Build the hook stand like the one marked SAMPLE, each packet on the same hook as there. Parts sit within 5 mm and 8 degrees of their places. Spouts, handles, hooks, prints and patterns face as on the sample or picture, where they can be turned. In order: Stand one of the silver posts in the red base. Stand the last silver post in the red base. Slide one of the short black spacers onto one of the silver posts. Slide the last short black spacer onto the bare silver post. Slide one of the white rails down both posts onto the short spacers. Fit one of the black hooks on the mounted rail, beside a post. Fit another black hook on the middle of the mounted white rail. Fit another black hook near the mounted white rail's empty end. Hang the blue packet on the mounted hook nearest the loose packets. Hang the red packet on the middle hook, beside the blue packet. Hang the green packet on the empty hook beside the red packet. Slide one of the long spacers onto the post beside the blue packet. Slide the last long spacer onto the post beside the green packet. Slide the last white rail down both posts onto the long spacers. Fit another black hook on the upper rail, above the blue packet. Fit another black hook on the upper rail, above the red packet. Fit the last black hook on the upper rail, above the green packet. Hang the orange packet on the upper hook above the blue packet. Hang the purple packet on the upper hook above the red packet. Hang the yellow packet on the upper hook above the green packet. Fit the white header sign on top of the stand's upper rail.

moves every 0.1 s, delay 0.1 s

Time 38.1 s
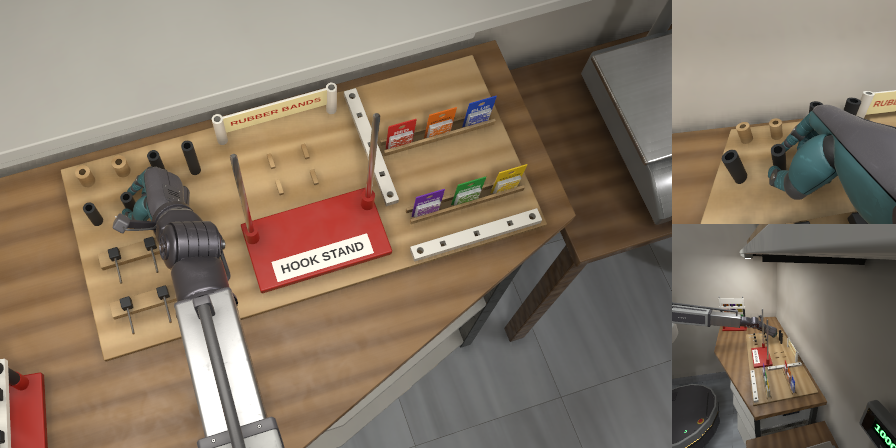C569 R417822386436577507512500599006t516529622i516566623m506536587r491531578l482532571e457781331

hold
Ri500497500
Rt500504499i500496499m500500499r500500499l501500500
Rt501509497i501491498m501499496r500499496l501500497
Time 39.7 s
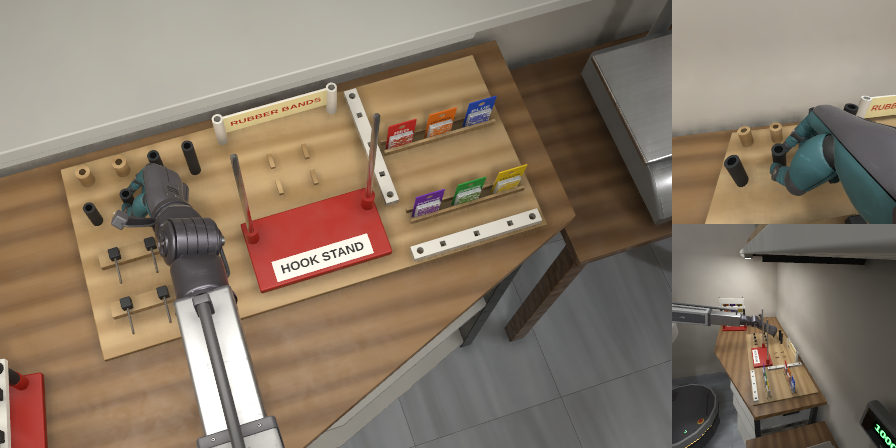C569 R417818386436577507512500599000t515534622i516562622m507532574r492528568l483530559e457778331

R506468490500500501500i502485496m500500497
R511463482501500501500t501514495i502484496r500500497
R517461475t501512496i502488497l501500499
R522463472501501501500t501509497i501491498m500500499
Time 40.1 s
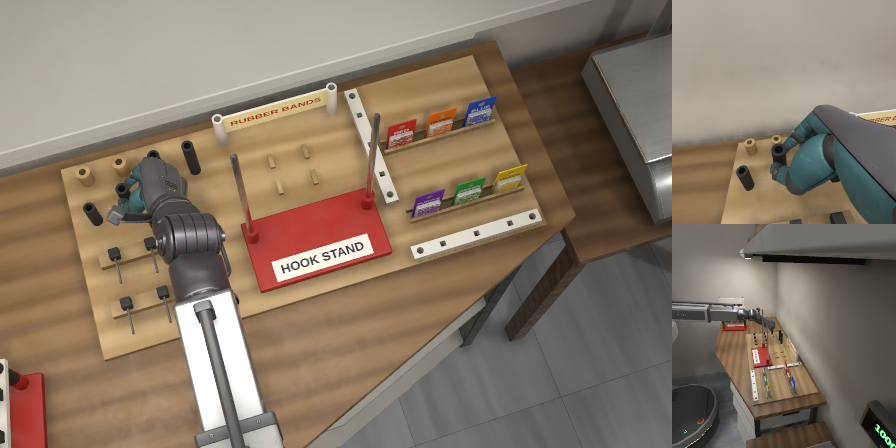C569 R420804381436576508512500599000t515535622i516562622m507532571r492528566l483531558e460766326

R526464472501501501500t501507498i501494499m500500501r500501498l501500501
R530465473t501505498i501496499m500500503r499501500l500500503
R532467476501500500500t501505499i500497500m500501505r499501502l500500505
R534468479t501504499i500499500m500501506r499501504l500500506
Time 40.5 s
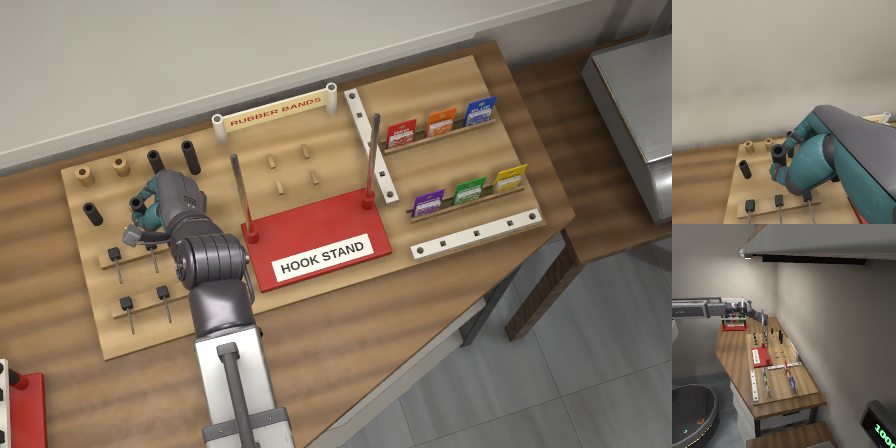C569 R431788369435576510513498599000t515533622i516562622m507532571r492529565l483531557e469754312

R536469481501500501500t501504499m500501506r500501505l500500506
R538469483t500503499i500499500m500501506r500501504l500501506
R540468486t500505498i500497499
R541468490500500500500t501507498i501494499m500501502l501500502
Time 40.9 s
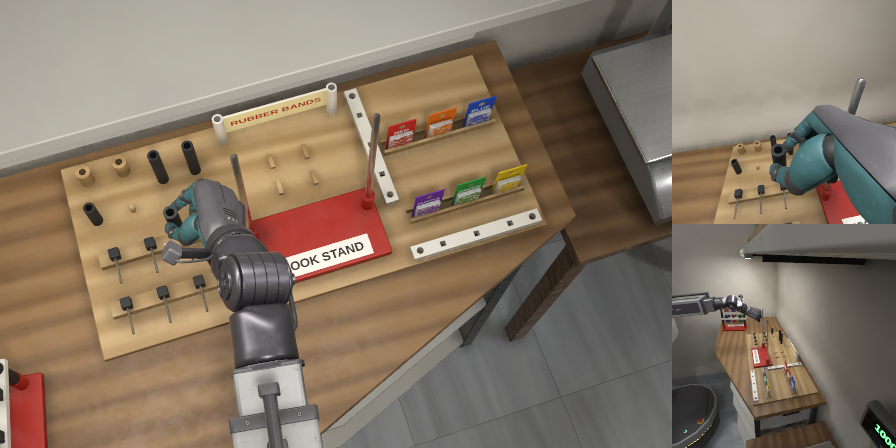C569 R447774360435575512514496599000t515533622i516563622m507533578r492530571l482531563e482743302

R542470493t501509497i501491498m500500498r500499497l501500499
R543470495t501513496i502486497m500499496r500499496l501500497
R543470498t502515495i503484496m500499496r500499496l501500496
R544471501500500500500t502515494m500499496r500499496l501500496
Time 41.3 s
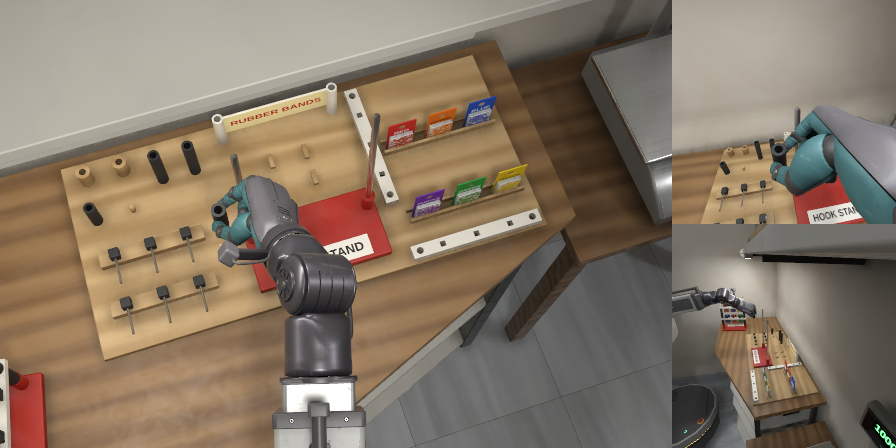C569 R465760356435575512514496599000t515535622i516563622m507534579r492530571l483531563e497732298

R545473505t502513495i502489497m500499496r500499496l501500496
R544473508t501510496i500493498m500499496r500499496
R543474511t501507498i500494499m500500497r500500497
R544476514i500492498m500500499l501500501
